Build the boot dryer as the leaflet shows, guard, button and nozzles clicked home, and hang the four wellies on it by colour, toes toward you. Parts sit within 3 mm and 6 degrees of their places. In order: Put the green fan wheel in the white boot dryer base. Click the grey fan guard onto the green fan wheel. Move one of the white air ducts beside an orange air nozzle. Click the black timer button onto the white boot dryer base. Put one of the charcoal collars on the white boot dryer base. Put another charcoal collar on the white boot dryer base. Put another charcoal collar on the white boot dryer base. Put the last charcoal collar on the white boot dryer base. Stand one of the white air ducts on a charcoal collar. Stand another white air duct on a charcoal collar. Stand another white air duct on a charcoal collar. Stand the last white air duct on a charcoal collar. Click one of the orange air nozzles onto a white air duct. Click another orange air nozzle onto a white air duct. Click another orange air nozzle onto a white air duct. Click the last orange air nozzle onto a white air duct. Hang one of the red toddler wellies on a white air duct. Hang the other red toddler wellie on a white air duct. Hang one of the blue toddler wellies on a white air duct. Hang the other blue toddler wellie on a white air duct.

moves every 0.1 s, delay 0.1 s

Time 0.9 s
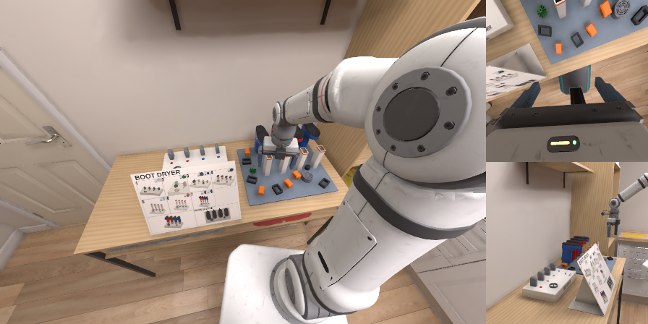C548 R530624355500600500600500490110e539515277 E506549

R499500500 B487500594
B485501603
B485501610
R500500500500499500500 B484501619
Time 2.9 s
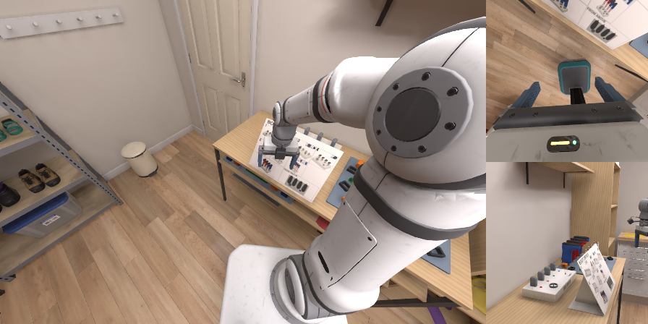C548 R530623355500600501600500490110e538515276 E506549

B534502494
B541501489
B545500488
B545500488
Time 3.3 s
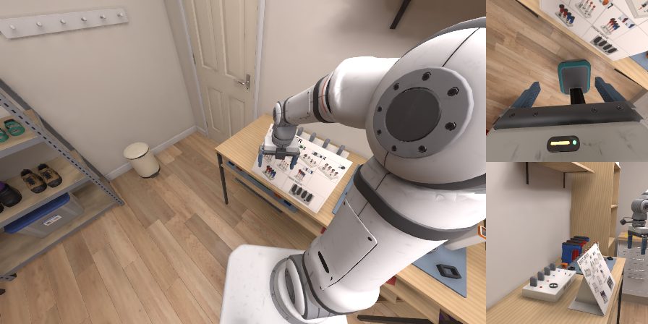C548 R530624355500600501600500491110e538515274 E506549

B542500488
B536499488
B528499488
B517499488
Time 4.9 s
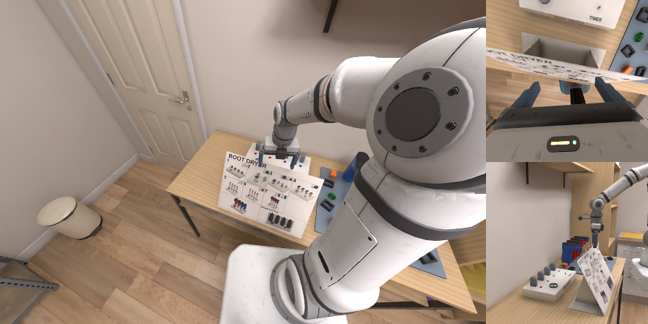C548 R531623355500600501600500490110e538515275 E506549

B521493418
R495498496 B520487445
B516485467
R500501500500499500500 B509487479
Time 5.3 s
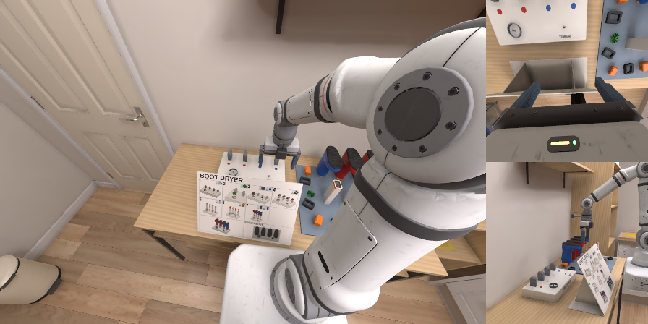C549 R530624355500600500599500490110e537515274 E506549

B504485492
R499499499
hold
hold
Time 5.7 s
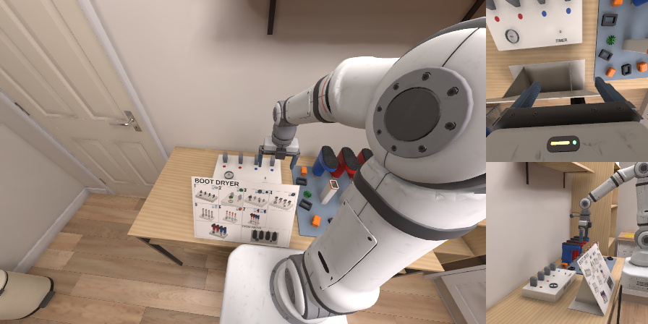C548 R530624355500600501600500490110e538515276 E506549

hold
hold
hold
hold
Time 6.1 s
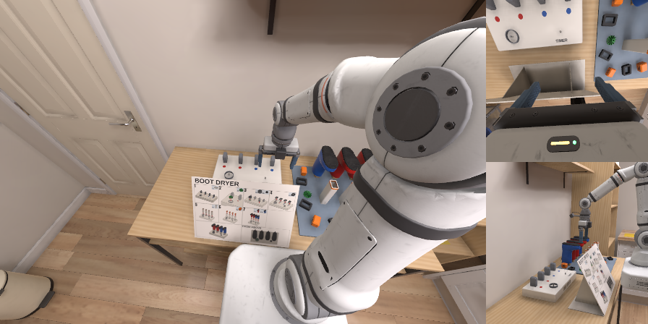C548 R530624355500600501600500490110e538515276 E506549

B500500500 E494500
E473498
E444496
E421494
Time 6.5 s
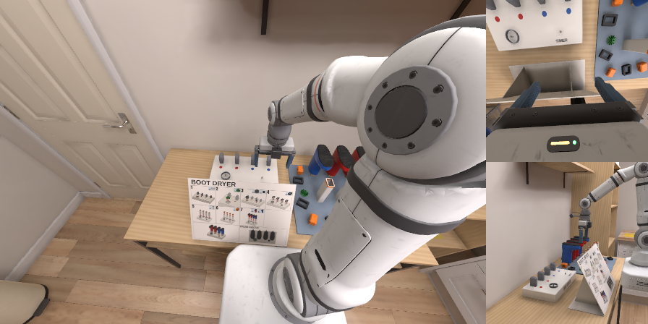C548 R523624356500600501600500496110e536515278 E503548

E418494
E438496
hold
hold
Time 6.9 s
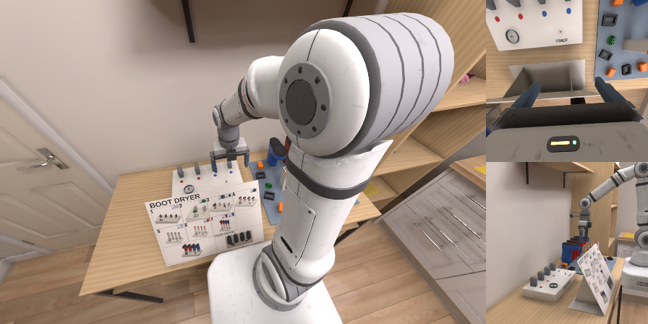C547 R484624358500600501596500527110e520516287 E485547

hold
hold
hold
hold
R507507503500498500460
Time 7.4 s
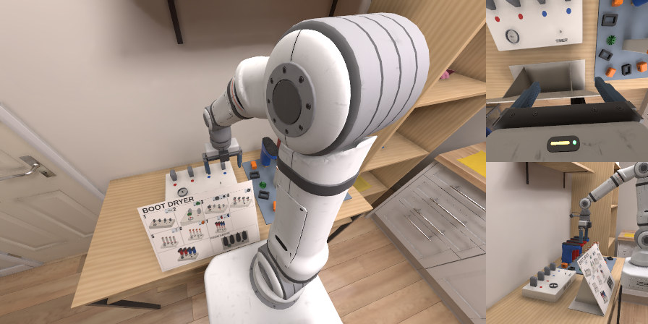C547 R480624357500600501596500530110e518516288 E483547

R515515506499495501500
R523527511498492501500
R529536515498490501506
R532541517498489501500
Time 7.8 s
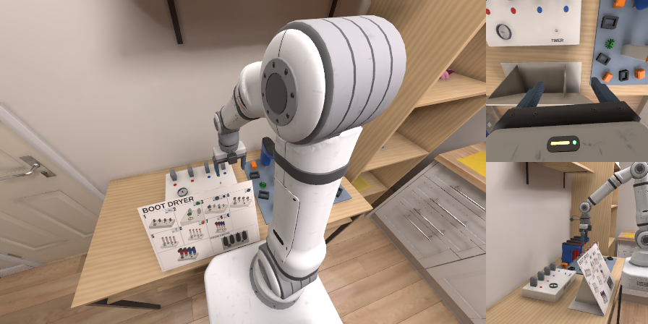C547 R487633361499600498593502538090e518516292 E483547

R533542518498489502500
R533543519498489502500
R531543520499489501500
R529544521500490500500
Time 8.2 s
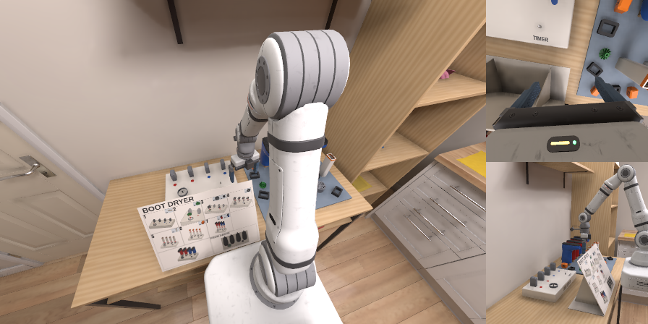C547 R501651368496600495585506552110e517521309 E483547

R527544521500490499500
R527545522501490498500
R527545523502490498500
R528542524502490498500
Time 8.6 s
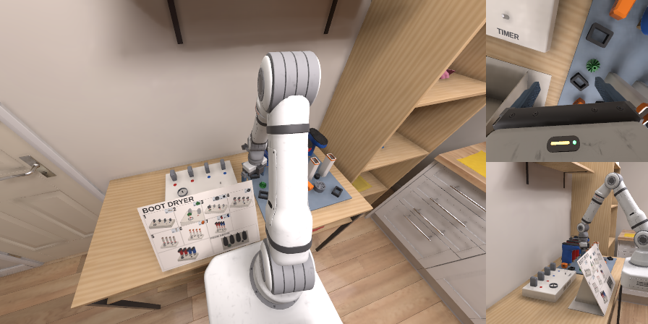C547 R513670378498600494576505564110e519531329 E483547

R529538523503491498460
R527528519504493499460
R522517514505496500460
R512507507503499500460
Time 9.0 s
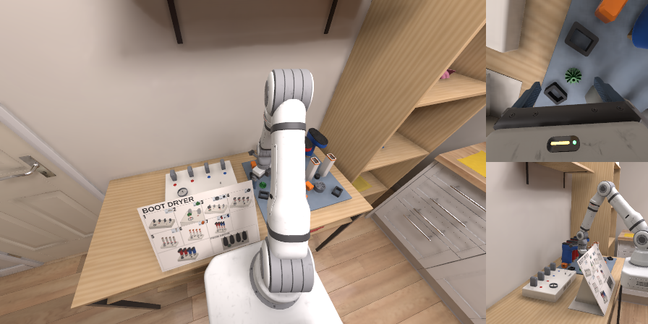C547 R525685386500600498568501573102e524542344 E483547

R504502502501500500460
R500500501501500500460
R500499500501500500460
R500499500500500500460
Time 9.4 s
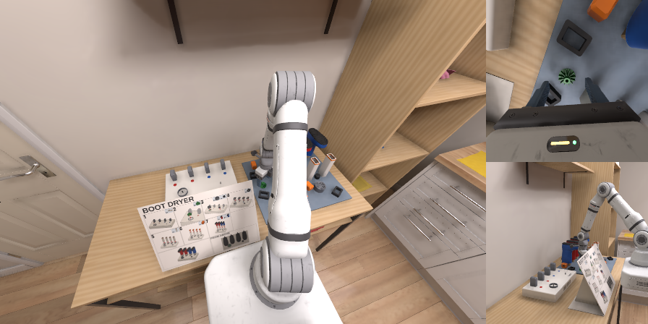C547 R527686388500600500568500573066e527544346 E483547

R499500500500500500466
hold
hold
hold
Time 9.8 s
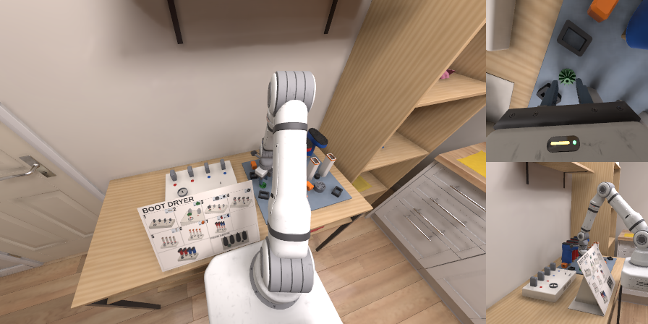C547 R527686388500600500568500573030e527544346 E483547

R501505500
R501511500
R501513500
R500512500
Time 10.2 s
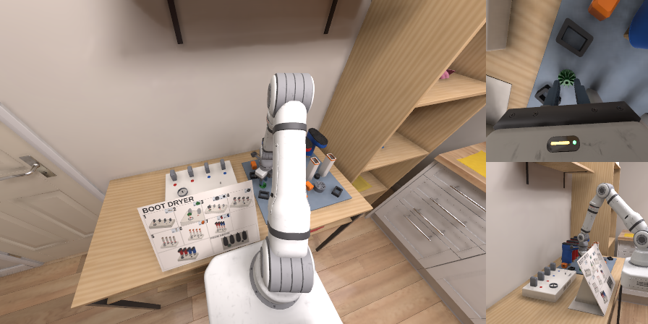C547 R527689388500600501568500573027e527545347 E483547

R500507500
hold
hold
R500500499500500499482
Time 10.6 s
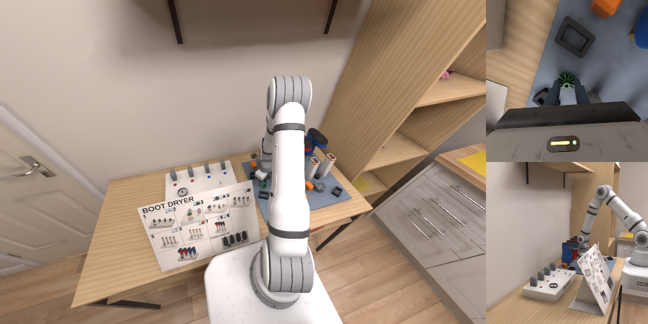C547 R527691388500600501568500573027e527548349 E483547

hold
hold
hold
hold
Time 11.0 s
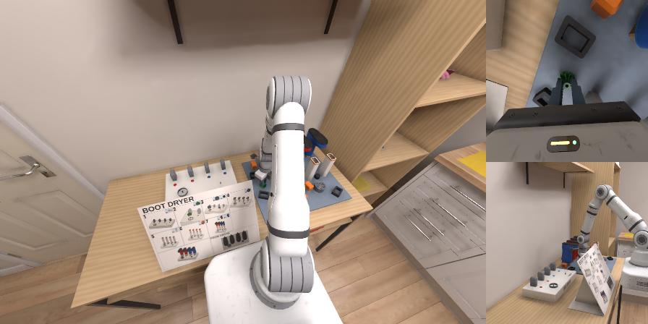C547 R527692388501600501568499573013e526548349 E483547

hold
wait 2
R498487500
R494474499
R481466496500503500500
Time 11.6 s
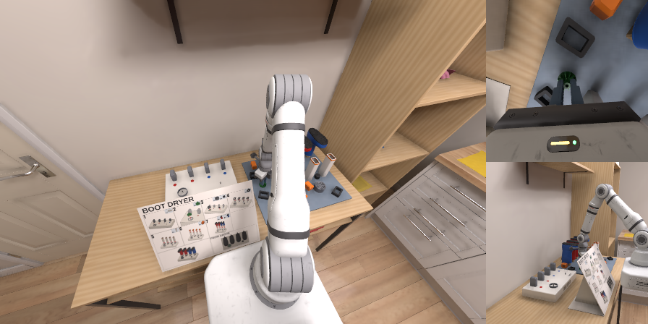C547 R526688387501600501568499573012e526546348 E483547

R467467494500505500500
R456474492500506500500
R450482491500507500500
R447489491500507501500
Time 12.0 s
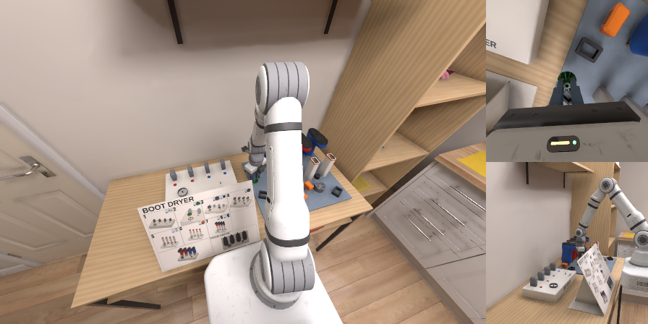C547 R512676385501600501573499568012e519537338 E483547

R446494490499508501500
R446496490499508500500
R445497491500508500500
R445497490500507501500
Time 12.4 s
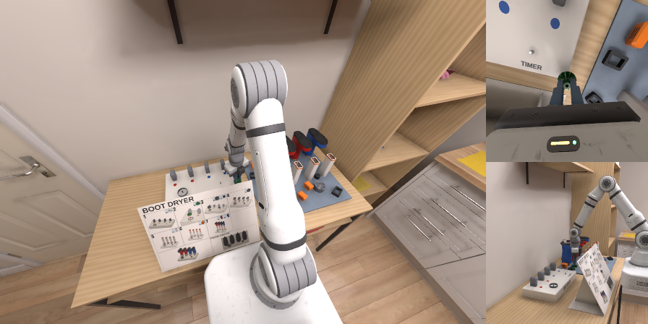C547 R488673381501600500580499559012e506536333 E483547

R446497490500507501500
R446497491500508501500
R446498490500508500500
R446498490500508500500
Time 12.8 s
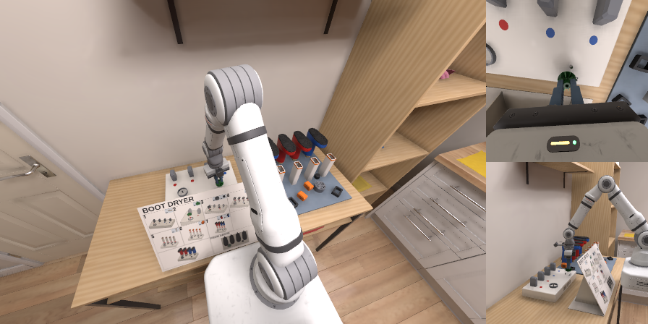C547 R465672376501600500587499550012e494537330 E483547

R446497490500507501500
R445497491500507501500
R446497491500508500500
R446498491500508500500
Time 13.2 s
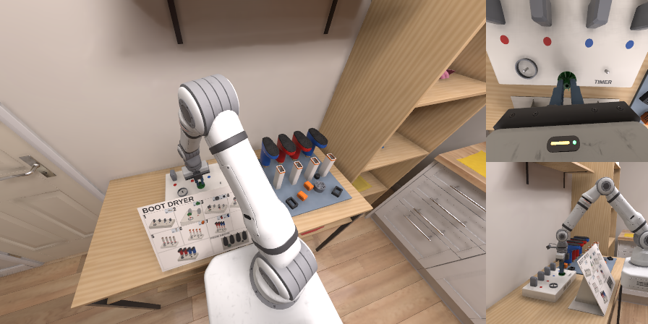C547 R442671372501600500592499540012e482540327 E483547

R449499490500507501500
R459502492500505501500
R472504495500504500500
R487504498
